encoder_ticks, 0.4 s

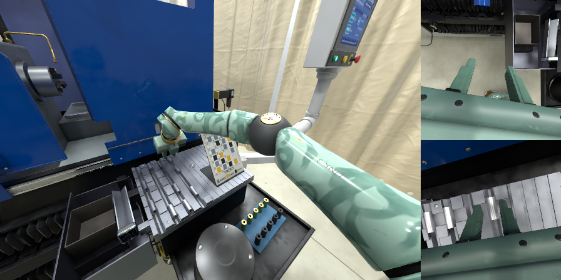R joints 117 9 -107 54 -109 70 -163, 763 -65 198, 46 10 -88, 21 -98 -1, 28. L joints 126 82 -59 135 152 -133 104, 410 338 378, 50 0 -87, 0 -100 0, 50. Torso joints 167. Base. Head -23 29. Camera 233 -35 543, 81 -34 -48, -39 -92 0
3379,2149,835,2663,810,2844,191,28,3479,2976,1379,3586,3778,533,3230,50,167,0,0,2048,1788,2373

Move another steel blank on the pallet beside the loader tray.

3441,2269,810,2945,744,2852,362,28,3479,2976,1379,3586,3778,533,3230,50,167,0,0,2048,1788,2373
